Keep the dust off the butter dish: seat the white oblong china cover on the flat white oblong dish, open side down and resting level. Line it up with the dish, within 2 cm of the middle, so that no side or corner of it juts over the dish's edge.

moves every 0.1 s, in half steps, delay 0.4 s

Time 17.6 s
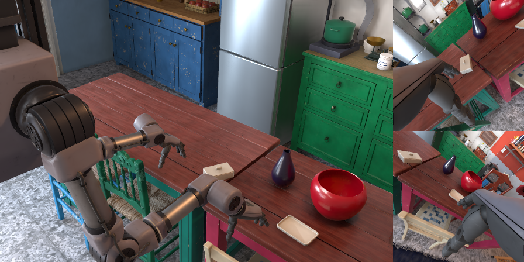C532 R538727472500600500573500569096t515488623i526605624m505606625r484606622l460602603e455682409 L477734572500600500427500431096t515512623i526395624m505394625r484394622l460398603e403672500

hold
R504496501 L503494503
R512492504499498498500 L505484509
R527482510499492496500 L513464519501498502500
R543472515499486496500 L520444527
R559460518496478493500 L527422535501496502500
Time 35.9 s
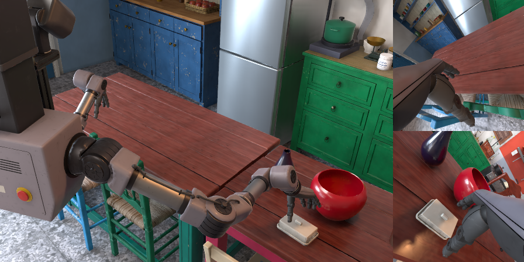C532 R596751517513597482570504571096t515489623i526603625m505604626r484604622l461601604e516695450 L390721650497600498482497402096t515512623i526395624m505394625r484394622l460398603e371708558

hold
hold
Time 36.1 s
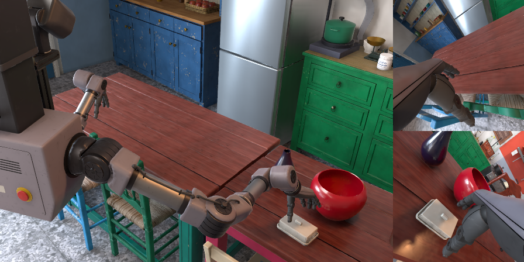C532 R596751517513597482570504571096t515489623i526603625m505604626r484604622l461601604e516695450 L390721650497600498482497402096t515512623i526395624m505394625r484394622l460398603e371708558

hold
hold
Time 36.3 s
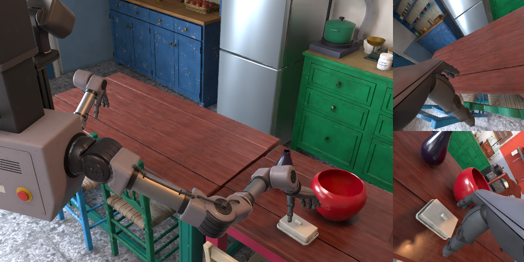C532 R596751517513597482570504571096t515489623i526603625m505604626r484604622l461601604e516695450 L390721650497600498482497402096t515512623i526395624m505394625r484394622l460398603e371708558

hold
hold
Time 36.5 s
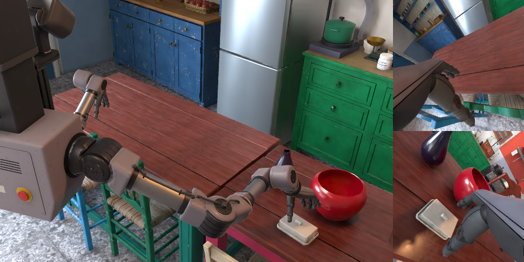C532 R596751517513597482570504571096t515489623i526603625m505604626r484604622l461601604e516695450 L390721650497600498482497402096t515512623i526395624m505394625r484394622l460398603e371708558

done
